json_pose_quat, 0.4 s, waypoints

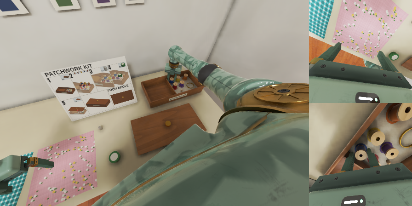R 541 -509 50, -1 -1 -100, -77 -63 1, 38. L 372 304 159, 0 0 -100, 0 -100 0, 110. Base. Head -36 54. Camera 122 -43 592, 47 -34 -81, -59 -81 0
{"right": {"position": [0.541, -0.509, 0.050], "rotation": [0.006, 0.904, -0.428, -0.001], "gripper": 0.038}, "left": {"position": [0.372, 0.304, 0.159], "rotation": [0.002, -1.000, 0.000, 0.001], "gripper": 0.110}, "base": [0.000, 0.000, 0.000], "head": [-0.627, 0.951]}

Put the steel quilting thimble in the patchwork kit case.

{"right": {"position": [0.540, -0.498, 0.094], "rotation": [0.005, 0.908, -0.419, 0.001]}}
